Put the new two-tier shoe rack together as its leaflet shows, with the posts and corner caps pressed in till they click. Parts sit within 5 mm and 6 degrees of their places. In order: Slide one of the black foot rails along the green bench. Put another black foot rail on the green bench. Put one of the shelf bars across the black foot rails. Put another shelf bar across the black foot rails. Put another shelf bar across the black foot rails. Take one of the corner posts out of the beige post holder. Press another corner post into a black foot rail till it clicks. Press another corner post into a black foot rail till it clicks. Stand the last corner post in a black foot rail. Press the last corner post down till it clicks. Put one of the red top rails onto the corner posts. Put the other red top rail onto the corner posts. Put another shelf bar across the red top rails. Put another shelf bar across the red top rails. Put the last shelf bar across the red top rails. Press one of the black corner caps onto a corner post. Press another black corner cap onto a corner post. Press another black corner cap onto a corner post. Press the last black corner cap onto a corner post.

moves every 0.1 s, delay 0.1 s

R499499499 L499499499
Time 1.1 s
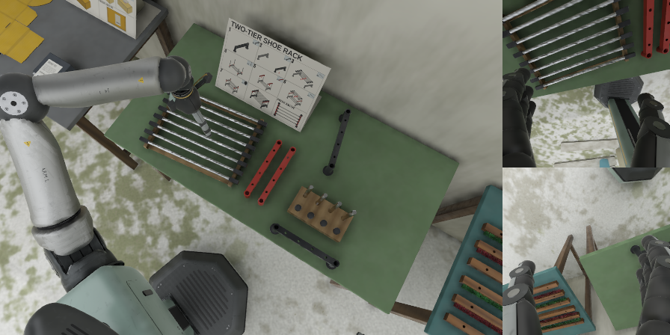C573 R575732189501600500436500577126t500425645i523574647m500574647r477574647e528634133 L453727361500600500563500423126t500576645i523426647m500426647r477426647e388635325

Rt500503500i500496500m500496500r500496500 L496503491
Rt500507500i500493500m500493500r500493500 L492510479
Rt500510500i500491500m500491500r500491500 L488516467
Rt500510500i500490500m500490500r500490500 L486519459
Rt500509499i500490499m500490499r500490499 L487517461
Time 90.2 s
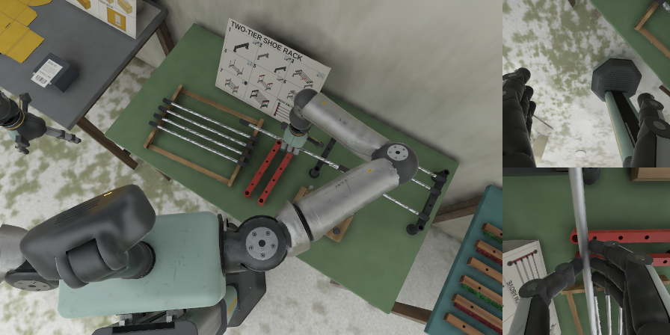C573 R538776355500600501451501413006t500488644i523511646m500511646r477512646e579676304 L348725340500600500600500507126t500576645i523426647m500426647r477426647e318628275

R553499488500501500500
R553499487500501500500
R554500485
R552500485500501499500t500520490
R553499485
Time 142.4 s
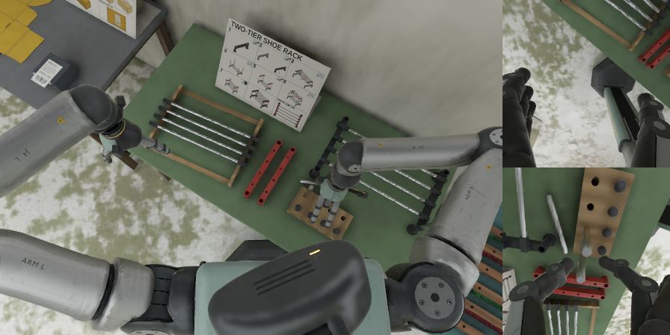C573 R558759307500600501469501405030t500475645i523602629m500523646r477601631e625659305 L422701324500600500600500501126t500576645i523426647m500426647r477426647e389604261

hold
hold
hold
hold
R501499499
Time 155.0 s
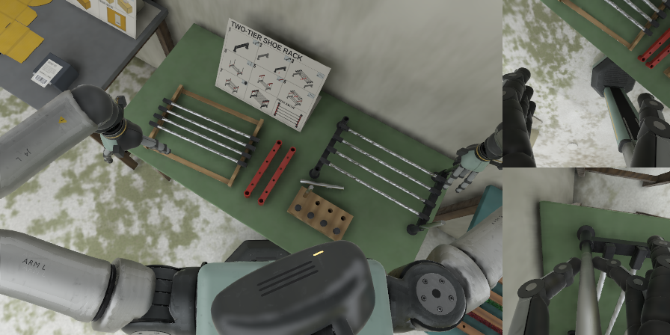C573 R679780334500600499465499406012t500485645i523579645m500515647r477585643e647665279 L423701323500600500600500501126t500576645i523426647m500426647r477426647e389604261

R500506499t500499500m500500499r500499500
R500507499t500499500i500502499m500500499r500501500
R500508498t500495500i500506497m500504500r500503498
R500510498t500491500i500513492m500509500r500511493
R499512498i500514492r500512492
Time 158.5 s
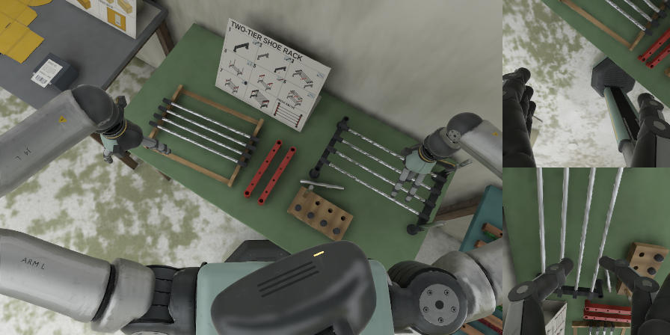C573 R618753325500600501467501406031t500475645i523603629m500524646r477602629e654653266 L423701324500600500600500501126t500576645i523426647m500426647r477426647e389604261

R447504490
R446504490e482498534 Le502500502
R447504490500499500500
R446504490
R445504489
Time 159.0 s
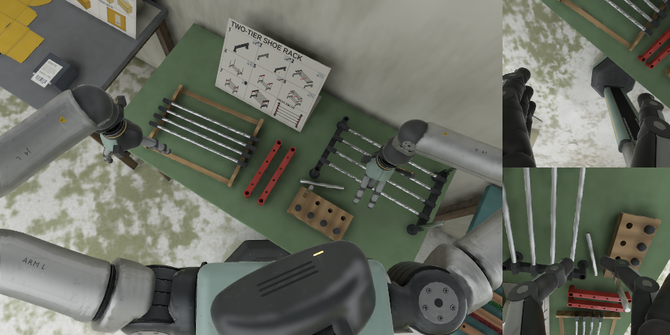C573 R589755320500600501468501405031t500475645i523603629m500524646r477602629e646653282 L423701324500600500600500501126t500576645i523426647m500426647r477426647e389604261

R446504490500499501500e466504540
R446504490e461503539
R447504490500499500500
R449504490
R456503492
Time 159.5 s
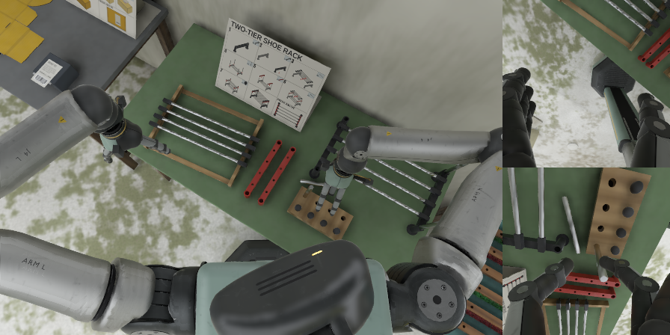C573 R559758316500600500469500405031t500475645i523603629m500524646r477602629e627655304 L423701324500600500600500501126t500576645i523426647m500426647r477426647e389604261

R466502493
R481501495
R494500498
hold
hold
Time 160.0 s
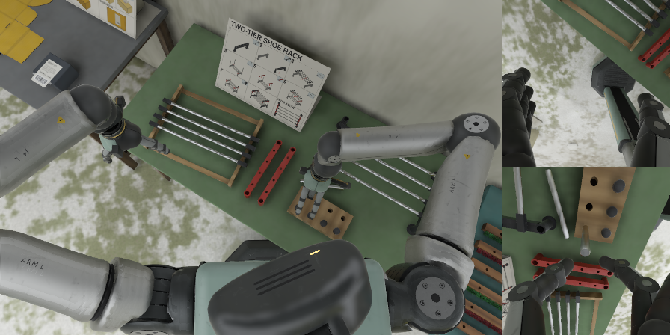C573 R546759314500600500469500405031t500475645i523603629m500524646r477602629e613658313 L422701324500600500600500501126t500576645i523426647m500426647r477426647e389604260

hold
hold
hold
R502500499
hold
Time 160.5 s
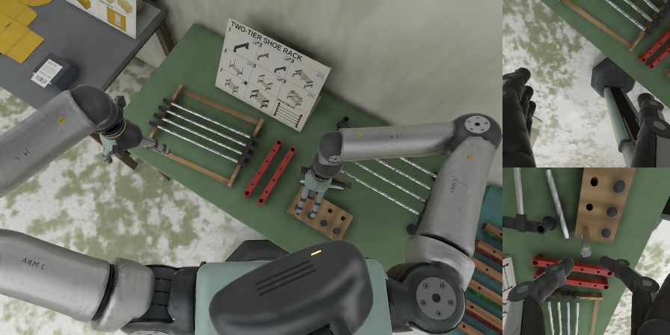C573 R547759314499600500469500405031t500475645i523603629m500524646r477602629e614658312 L422701324500600500600500501126t500576645i523426647m500426647r477426647e389604260

hold
hold
hold
R500509500
R500521500501499500500
R500532499e494516502
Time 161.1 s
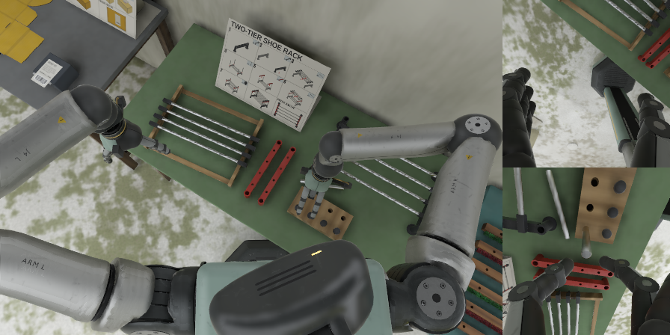C573 R547761314499600500469500405031t500475645i523603629m500524646r477602629e614659312 L423701324500600500600500501126t500576645i523426647m500426647r477426647e389604261

R501538500e493520501
R501540499
R501540499
R501534499
R500524499t500501500m500499500
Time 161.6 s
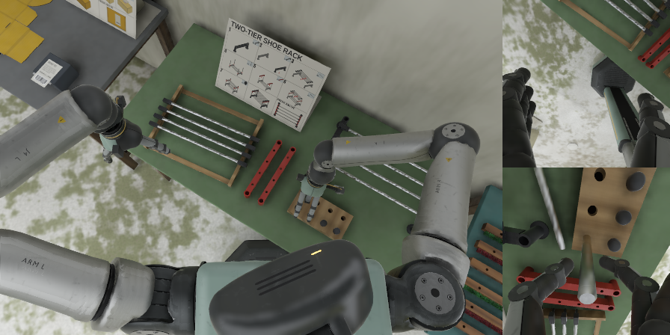C573 R547783314500600500470500405031t500475645i523603629m500524646r477602629e610674312 L423701324500600500600500501126t500576645i523426647m500426647r477426647e389604260

R500514499t500505500m500496500
hold
R501500499t500505500m500496500
Rt500504500m500496500
Rt500504500m500496500
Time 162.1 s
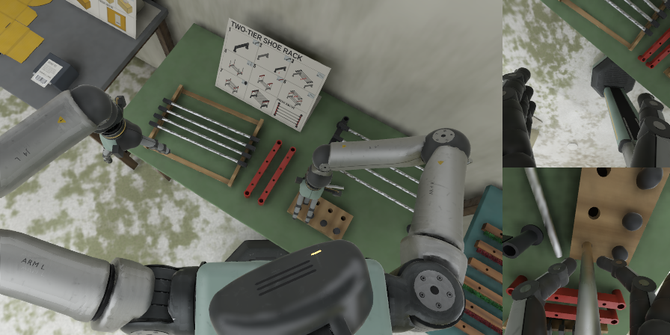C573 R547788314500600501470501405023t500480645i523603629m500520646r477602629e609676312 L423701324500600500600500501126t500576645i523426647m500426647r477426647e389604260

Rt500504500m500496500
Rt500504500m500496500
Rt500504500m500496500
Rt500502500m500498500
Rt500505498i500498502m500491497r500498502
R500500499t500511495i500494505m500482492r500495504
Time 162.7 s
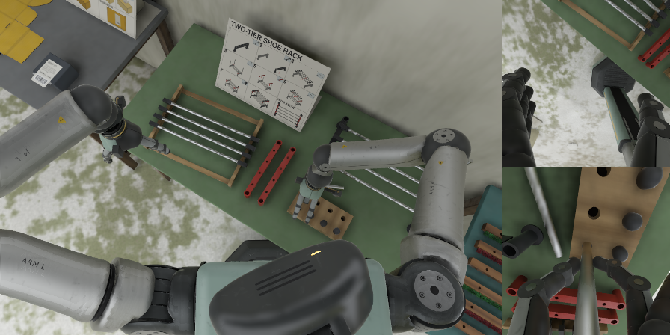C573 R547788314499600501470501405013t500485645i523603629m500515647r477602629e609676312 L423701324500600500600500501126t500576645i523426647m500426647r477426647e389604261

Rt500516492i500494505m500475487r500494505
Rt500515493i500494505m500477488r500494505
R501499499t500516493i500494505m500476488r500494505
R501493499i500494505r500493505
R501482499i500493505r500493504
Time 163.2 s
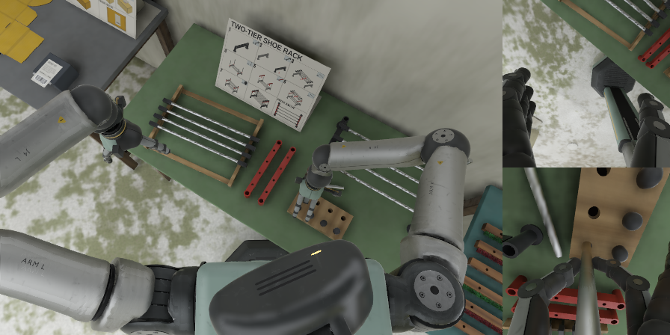C573 R547788314500600501470501405009t500486644i523595636m500513646r477594636e609676312 L423701324500600500600500501126t500576645i523426647m500426647r477426647e389604261

R501475499r500493504
R501472499r500493504
R501472500i500497502r500493504
R501473501i500497502r500493504e504481502
R502475502r500493503e503480502
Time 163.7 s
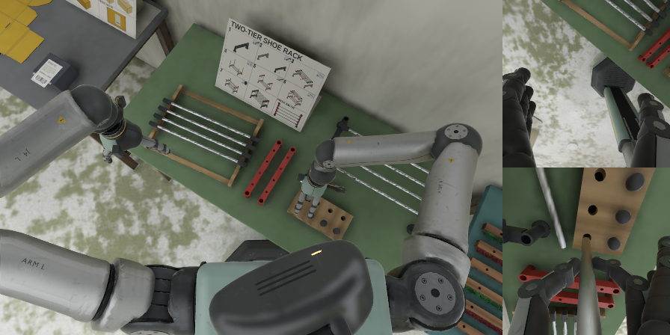C573 R547776315499600501470501405009t500486644i523588640m500513646r477584642e612669312 L423701324500600500600500501126t500576645i523426647m500426647r477426647e389604260

R505477506e504483500
R507478510
R509481514
R510484516499501500500
R511485519
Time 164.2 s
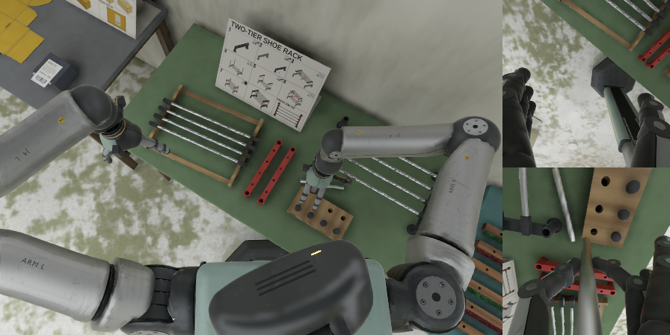C573 R550764319499600501470501405009t500486644i523586642m500513646r477577645e615660312 L422701324500600500600500501126t500576645i523426647m500426647r477426647e389604261

R513487520
R513489521
R513491521
R513492522
R514494522500501500500
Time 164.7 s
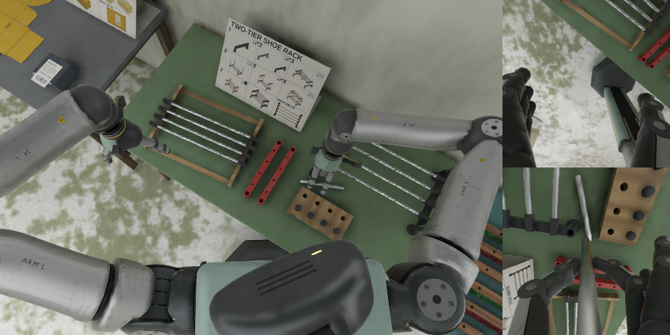C573 R556758330499600500469500405009t500486644i523586642m500513646r477577645e619655309 L423701324500600500600500501126t500576645i523426647m500426647r477426647e389604261

R514496522
R514498522
R514499523
R514500523
R514500523500501500500e497497503
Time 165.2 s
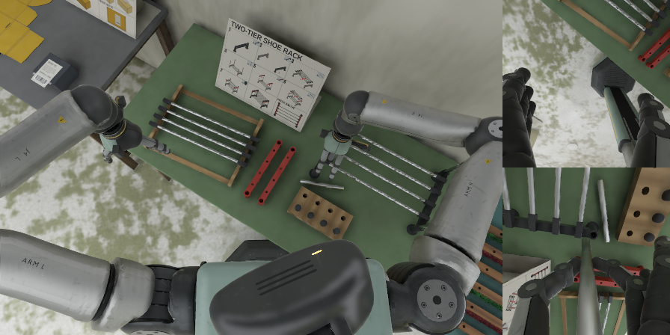C573 R564756344499600500468500405009t500486644i523586642m500513646r477577645e621654308 L423701324500600500600500501126t500576645i523426647m500426647r477426647e389604260

R514499522e495497503
R514498523e495498504
R514499522
R514500523
R513501522500500500500
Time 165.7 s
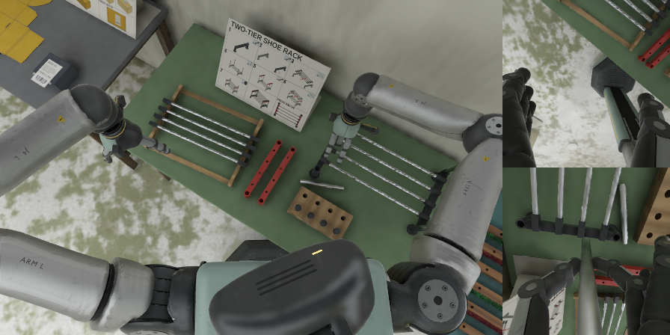C573 R572756357499600499467499405009t500486644i523586642m500513646r477577645e618653310 L423701324500600500600500501126t500576645i523426647m500426647r477426647e389603261

R513499523500501501500
R514498523
R514498522
R514499522
R513499522
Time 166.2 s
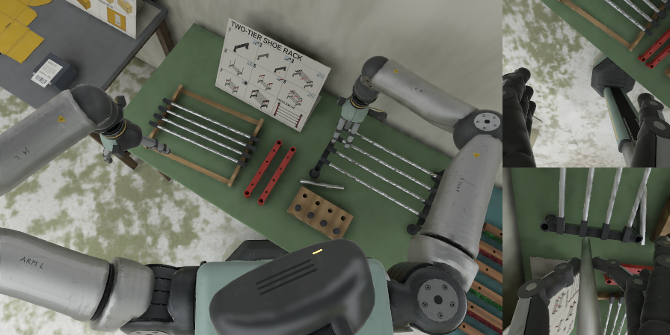C573 R579756369498600499467498406009t500486644i523586642m500513646r477577645e615653312 L423701324500600500600500501126t500576645i523426647m500426647r477426647e389603261

R513499522500501499500
R514499523
R514499523
R514499523
R512502520
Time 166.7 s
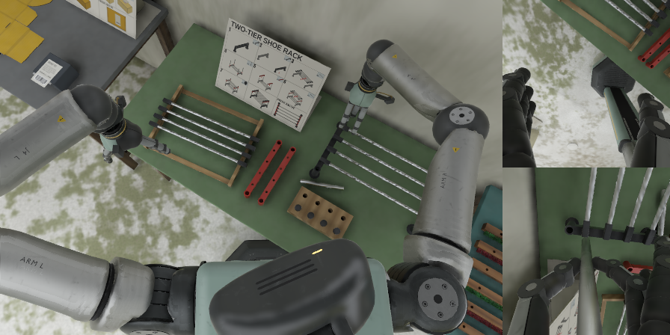C573 R587756383499600498466498406009t500486644i523586642m500513646r477577645e602656318 L423701324500600500600500501126t500576645i523426647m500426647r477426647e389603261

R509507514
R505515508
R502521502e479522503
R501524498e484523501
R501523498e483522501
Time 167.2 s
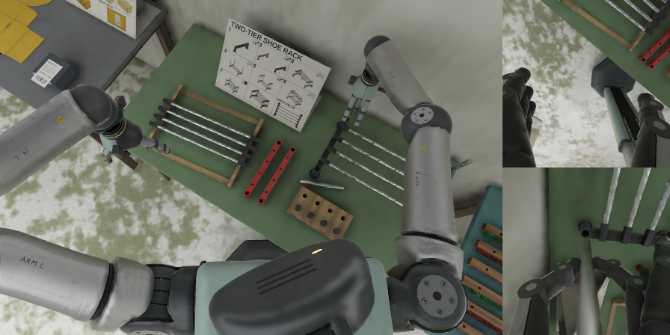C573 R590763389499600498466498406009t500486644i523586642m500513646r477577645e592663320 L423701324500600500600500501126t500576645i523426647m500426647r477426647e389603261

R500517498e485517500
Re490510500
hold
R501499497
hold
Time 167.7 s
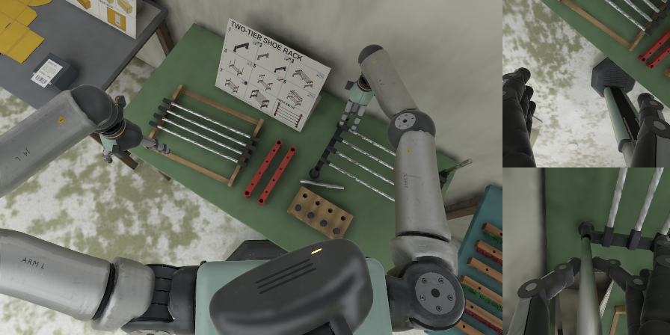C573 R590770390499600498466498406009t500486644i523586642m500513646r477577645e588670320 L423701324500600500600500501126t500576645i523426647m500426647r477426647e389604260

hold
hold
hold
R500499495
R500498494500500501500
R501498495
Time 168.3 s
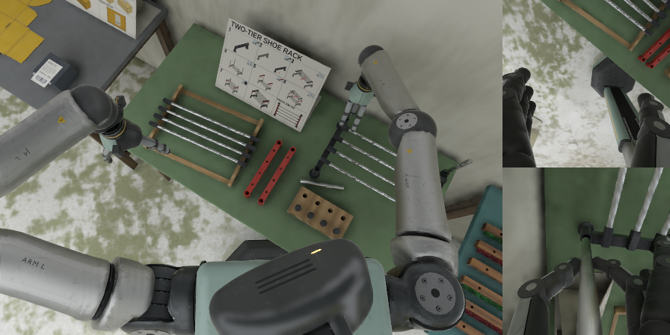C573 R590770389499600498466498406009t500486644i523586642m500513646r477577645e590669320 L422701324500600500600500501126t500576645i523426647m500426647r477426647e389604260

hold
hold
hold
R500501497
R501503497
R501504497
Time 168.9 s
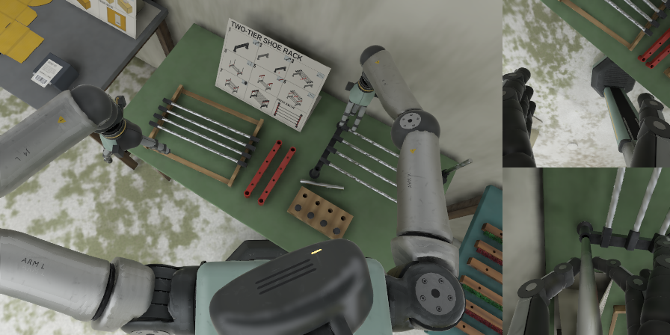C573 R590771389498600498466498406009t500486644i523586642m500513646r477577645e590669320 L423701324500600500600500501126t500576645i523426647m500426647r477426647e389604260

R500504498
R500504498
R501504497
R501504497
R500504497
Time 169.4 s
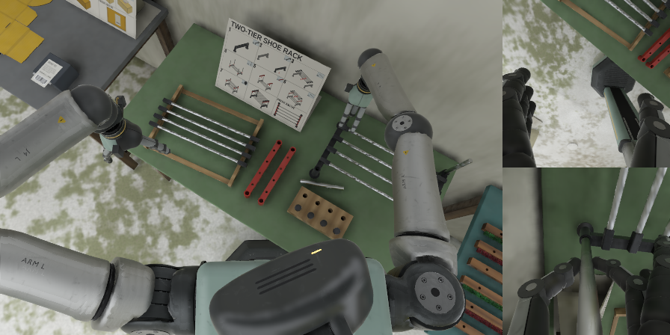C573 R590774389498600498466497406009t500486644i523586642m500513646r477577645e587673320 L423701324500600500600500501126t500576645i523426647m500426647r477426647e389604260

R500504497
R501504497501500500500
R500504497
R501504496
R501504496
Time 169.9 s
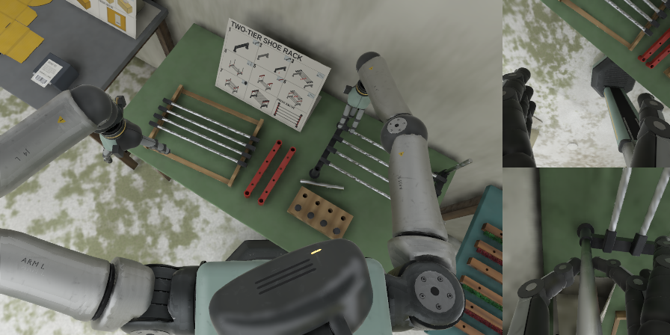C573 R590777389498600499466498406009t500486644i523586642m500513646r477577645e586675319 L423701324500600500600500501126t500576645i523426647m500426647r477426647e389604260

R501503497
R500503497
R499504497t500514494i500501499m500478490
R500504497t500506498i500501500m500490496
R501504497t500499500m500500501
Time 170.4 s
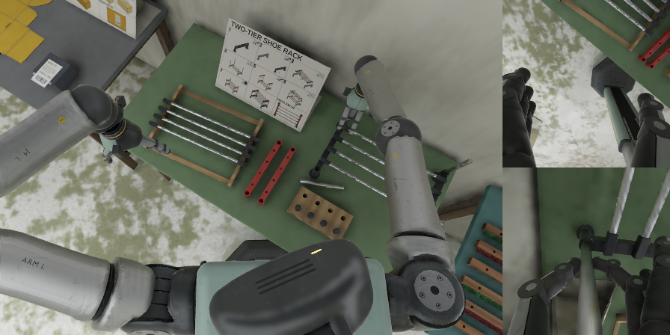C573 R590780389498600498466498406009t500486644i523586642m500513646r477577645e583677319 L423701324500600500600500501126t500576645i523426647m500426647r477426647e389604260

R501506496m500501500
R500507496t500499500i500499501
R500506497t500499500m500500499
R500508496t500497500i500501499m500501500r500503499
R501510495t500494500i500504497m500505500r500507497
